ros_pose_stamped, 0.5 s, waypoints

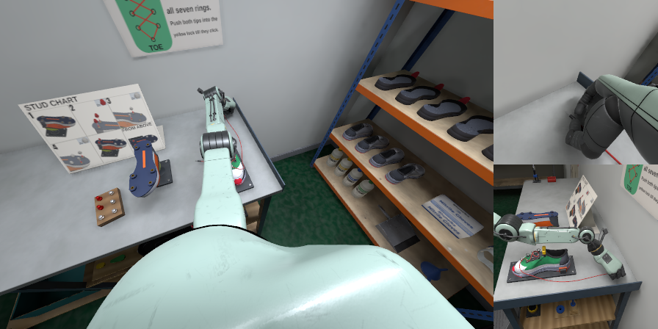R 902 -314 3, 33 12 -94, 35 -94 0, 3, tips 23 41 128, 24 72 131, 8 52 89, -13 48 80. Base. Camera 94 -35 633, 51 -28 -81, -48 -88 0
pose: {position: {x: 0.9021, y: -0.3141, z: 0.0030}, orientation: {x: -0.969, y: -0.174, z: -0.174, w: 0.033}}
gripper: {position: 0.0026}
thumb: {thumb_x: 0.0228, thumb_y: 0.0406, thumb_z: 0.1284}
index: {index_x: 0.0244, index_y: 0.0723, index_z: 0.1306}
middle: {middle_x: 0.0082, middle_y: 0.0524, middle_z: 0.0894}
ring: {ring_x: -0.0133, ring_y: 0.0479, ring_z: 0.0795}
base: {forward: 0.0000, left: 0.0000, turn_left: 0.000}

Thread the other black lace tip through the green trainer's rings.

pose: {position: {x: 0.9019, y: -0.3151, z: -0.0045}, orientation: {x: -0.967, y: -0.179, z: -0.177, w: 0.032}}
gripper: {position: 0.0024}
thumb: {thumb_x: 0.0227, thumb_y: 0.0405, thumb_z: 0.1285}
middle: {middle_x: 0.0082, middle_y: 0.0524, middle_z: 0.0895}
ring: {ring_x: -0.0133, ring_y: 0.0479, ring_z: 0.0796}
